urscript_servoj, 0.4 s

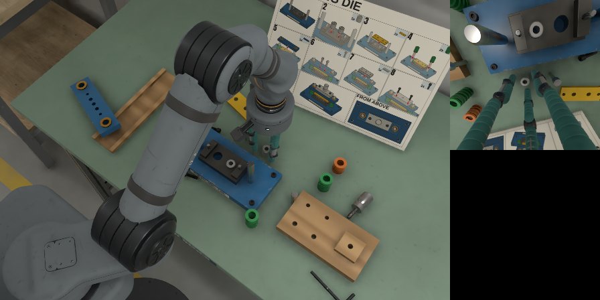R joints 37 -37 42 104 -10 39 -40, 563 -99 29, 0 0 -100, -49 87 0, 42. Torso joints 784. Camera 111 -365 970, 36 32 -88, 61 -79 -4
servoj([0.6513, -0.6448, 0.7400, 1.8179, -0.1800, 0.6748, -0.6895])
rq_move(171)
set_torso([0.784])

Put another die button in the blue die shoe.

rq_move(255)
